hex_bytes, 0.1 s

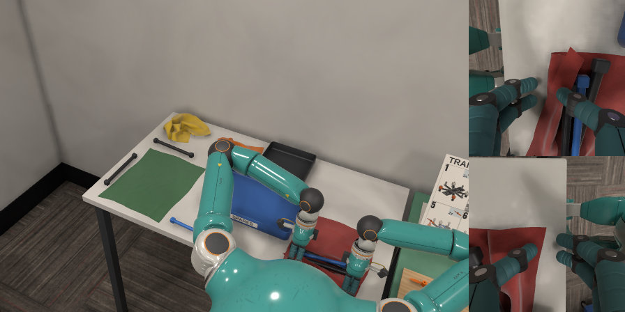R 388 1141 766, -11 97 -22, -43 -25 -87, 22, tips 0 -20 145, 12 19 147, -12 19 147. L 249 1120 874, -4 100 -7, 42 8 91, 22, tips 0 20 145, 12 -19 147, -12 -19 147. Base. Camera 1163, 3 64 77, 100 -5 0

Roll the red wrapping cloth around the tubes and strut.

7FF8158037E17FE801D27800800800800800800800800800800800800800800800D3D800800800800800800800800800800800800
